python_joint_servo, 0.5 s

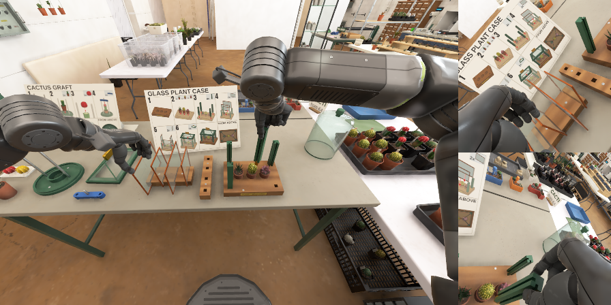R joints 117 27 -91 107 76 -107 108, 474 -105 267, 2 -1 -100, 83 -55 2, 4, tips 15 34 123, 16 61 125, 7 45 63, -10 42 56, -22 42 51. L joints 92 75 -72 127 79 -73 35, 419 263 202, 0 0 -100, -94 33 0, 48, tips 15 -15 124, 21 -78 126, 4 -78 126, -12 -78 122, -28 -81 109. Torso joints 263. Base. Head -1 40. Camera 110 0 537, 72 -1 -69, -1 -100 0
right.servo_j([2.041, 0.470, -1.596, 1.869, 1.331, -1.862, 1.880])
right.gripper.move(0.004)
right.move_thumb(0.015, 0.034, 0.123)
right.move_index(0.016, 0.061, 0.125)
right.move_middle(0.007, 0.045, 0.063)
right.move_ring(-0.010, 0.042, 0.056)
right.move_little(-0.022, 0.042, 0.051)
left.servo_j([1.604, 1.304, -1.250, 2.217, 1.379, -1.269, 0.605])
left.gripper.move(0.048)
left.move_thumb(0.015, -0.015, 0.124)
left.move_index(0.021, -0.078, 0.126)
left.move_middle(0.004, -0.078, 0.126)
left.move_ring(-0.012, -0.078, 0.122)
left.move_little(-0.028, -0.081, 0.109)
torso.move(0.263)
base.move(0.000, 0.000, 0.000)
head.move(-0.012, 0.700)

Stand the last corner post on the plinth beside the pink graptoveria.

right.servo_j([2.222, 0.431, -1.888, 1.850, 1.554, -1.818, 2.238])
right.gripper.move(0.000)
right.move_thumb(0.022, 0.073, 0.101)
right.move_index(0.025, 0.019, 0.099)
right.move_ring(-0.010, 0.043, 0.056)
left.move_index(0.021, -0.077, 0.126)
head.move(-0.013, 0.700)
